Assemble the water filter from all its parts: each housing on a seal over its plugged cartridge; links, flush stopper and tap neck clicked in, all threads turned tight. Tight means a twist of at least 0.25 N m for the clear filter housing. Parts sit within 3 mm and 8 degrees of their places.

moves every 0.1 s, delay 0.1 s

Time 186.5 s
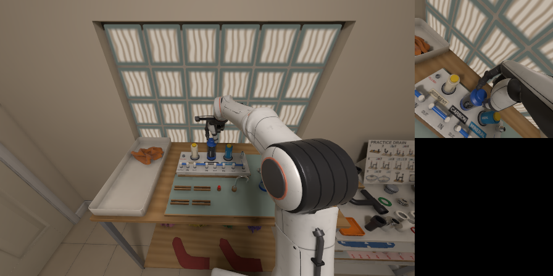C536 R506624419499600501485499599005t502548676i541586678m509563599r486558589l469557579e536545286

Rt514503498i490496497
R501499498t514505498i490495497
Rt514506498i491494498
Rt512508498i492493498
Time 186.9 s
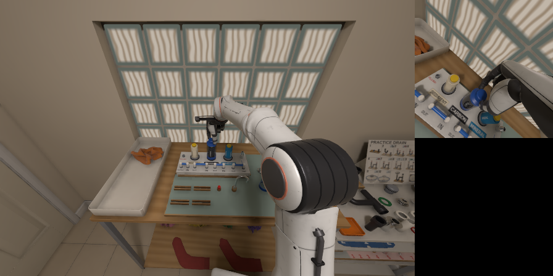C536 R506624419499600501485499599015t511542676i530592678m509563599r486558589l469557579e536545286

Rt510509498
Rt504498500i497502500
Rt502495500i500505500
Rt499496500i502504500
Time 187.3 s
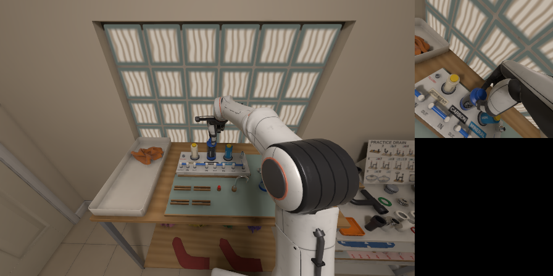C536 R506624419499600501485499599018t520540677i522594678m509563599r486558589l469557579e536545286

Rt491499500i510501500
Rt483505500i517496500
Rt479510500i519491500
Rt485511499i513490499
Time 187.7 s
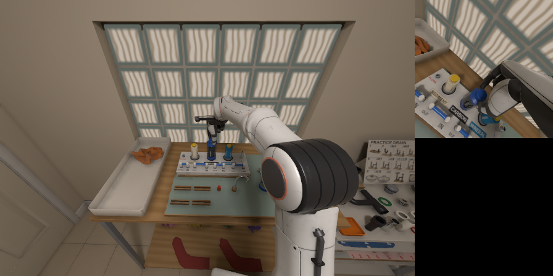C536 R506624419499600501485499599022t512537677i532597678m509563599r486558589l469557579e536545286

Rt495510499i504490499
Rt504510499i497490498
Rt508510499i494490498
Rt508505500i495494499
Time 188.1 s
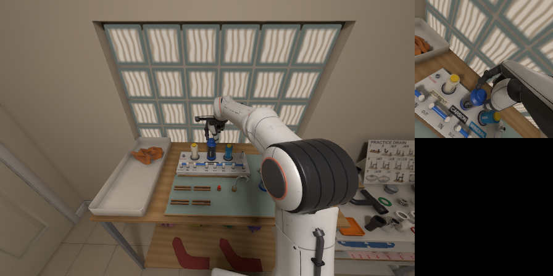C536 R506624419499600501485499599004t500549676i543585677m509563599r486558589l469557579e536545286

Rt508504500i495495499
Rt510503500i494496498
Rt511502499i492496498
Rt513503499i491497498
